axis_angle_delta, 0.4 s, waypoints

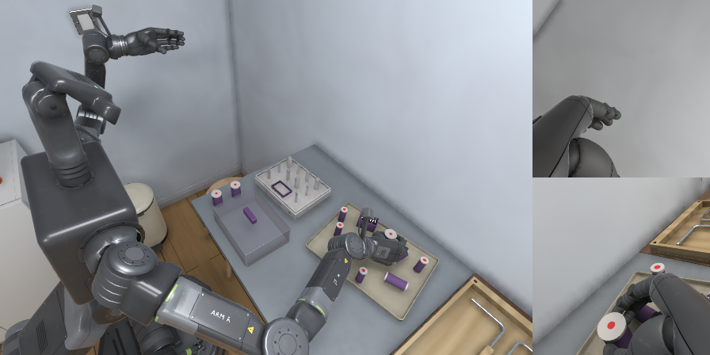R 718 -416 56, 75 34 -57, 41 -91 -1, 30, tips 15 24 124, 24 69 125, 6 69 125, -10 40 62, -21 40 56. L 438 343 471, 62 -78 -12, -79 -62 -5, 96, tips 15 12 123, 21 -106 124, 4 -106 125, -13 -107 122, -28 -104 102. Base. Camera 118 -588 823, 42 56 -71, 80 -59 0

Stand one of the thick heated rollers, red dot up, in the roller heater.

right position: 0.0 0.1 1.1; gripper: 1.5; thumb: 0.1 1.1 -0.2; index: -0.1 -0.6 -0.1; middle: 0.0 -0.4 -0.1; ring: 0.0 0.0 -0.3; little: 0.0 0.1 -0.3
left position: 0.0 0.0 0.0; rotation: 0.84 -0.55 -0.01 0.1
base: 0.0 0.0 0.0
